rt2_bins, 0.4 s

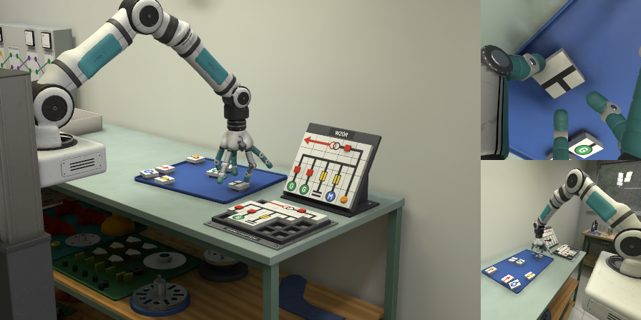R 645 -112 913, 0 0 -100, -2 100 0, 61, tips 0 -39 147, 113 -36 129, 23 31 147, -22 31 146, -112 -37 129. Base. Camera -882 -1652 1574, 68 68 -27, 70 -71 -1

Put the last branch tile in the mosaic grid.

0 128 127 127 128 128 128 157 128 128 128 128 128 128 128 128 128 128 128 128 128 128 128 128 128 128
